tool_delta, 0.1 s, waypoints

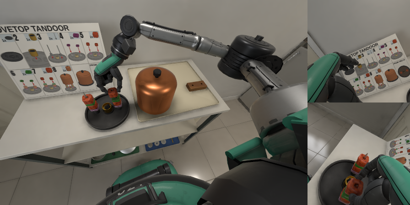R -145 309 273, 5 97 -22, -98 0 -22, 17, tips 15 25 124, 16 69 125, 6 45 63, -10 43 56, -22 42 51. L -367 80 132, 12 91 40, 32 35 -88, 96, tips 15 12 123, 21 -106 124, 4 -106 125, -13 -107 122, -28 -104 102. Base. Camera 445, 5 81 58, 100 -6 0

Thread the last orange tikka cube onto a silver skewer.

R496500518500500499485t501511498i501490498m500500500r500500500l501499501 L500500501499500499500 B500500499
